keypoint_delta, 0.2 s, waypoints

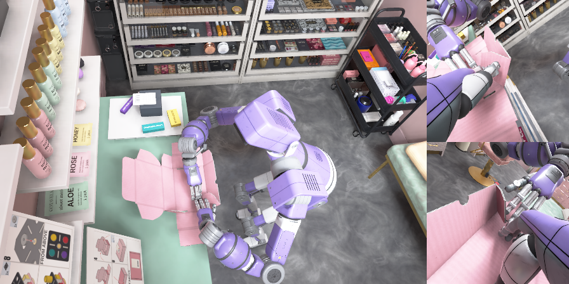R 25 1345 611, -5 100 -4, 33 -2 -94, 96, tips 16 -12 122, 21 106 124, 4 107 125, -13 107 122. L 82 1343 438, 0 100 0, 18 0 -98, 28, tips 55 -104 74, 26 -143 97, 4 -150 106, -18 -145 98. Base. Camera 2180, 7 84 54, 100 -8 0

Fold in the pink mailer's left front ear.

R501509499504499496500501510t501504501i500501499m502498502r500500500 L510491471499502510500500501t500500500i501500501m500498497r500500500 B500500500
